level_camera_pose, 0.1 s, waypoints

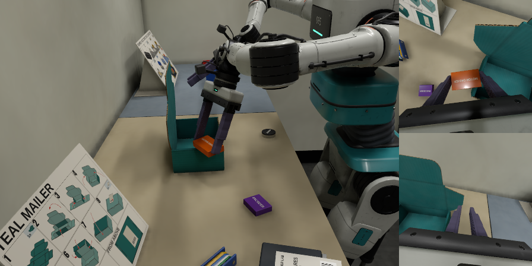R -47 360 1233, -82 57 -2, -3 -1 100, 25. L -1 441 885, -33 93 -19, -51 0 86, 84. Base. Camera 1358, -2 42 91, 100 5 0
R488590558418557498497499600025 L500610471467593481449500586084 B500500500

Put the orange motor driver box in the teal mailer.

R488590558418558498497499600025 L488606498458590494483499598078
